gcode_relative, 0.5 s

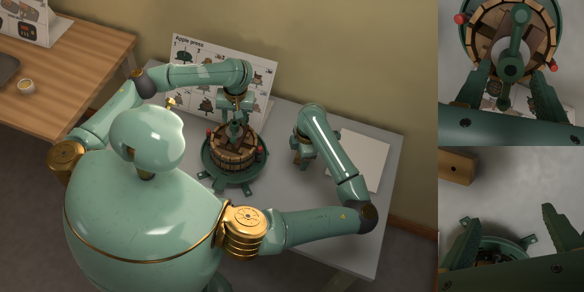R 470 -297 942, 1 0 -100, -86 -50 -1, 70. L 460 -69 1041, -1 0 -100, -26 97 0, 48. Base. Camera -228 -331 2015, 50 23 -84, 39 -92 -2

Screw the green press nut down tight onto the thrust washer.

T2 G91 G1 X-12.7 Y11.6 Z0.7 A0.0 B0.0 C0.0 S14.0
